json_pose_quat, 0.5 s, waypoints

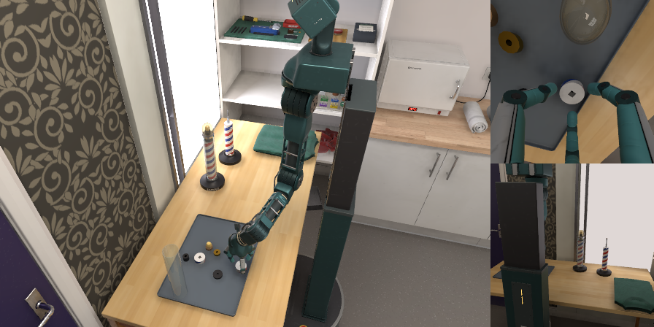R 219 259 44, 0 0 -100, -100 8 0, 57, tips 0 -37 153, 32 18 153, -32 18 152. Base. Camera -56 1059 1271, 23 -73 -64, -96 -29 -1
{"arm": {"position": [0.219, 0.259, 0.044], "rotation": [0.000, -0.680, 0.733, 0.000], "gripper": 0.057, "thumb": [0.000, -0.037, 0.153], "index": [0.032, 0.018, 0.153], "middle": [-0.032, 0.018, 0.152]}, "base": [0.000, 0.000, 0.000]}

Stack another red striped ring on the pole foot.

{"arm": {"position": [0.218, 0.259, 0.022], "gripper": 0.052, "thumb": [0.000, -0.033, 0.153], "index": [0.029, 0.016, 0.153], "middle": [-0.030, 0.017, 0.152]}, "base": [0.000, 0.000, -0.001]}
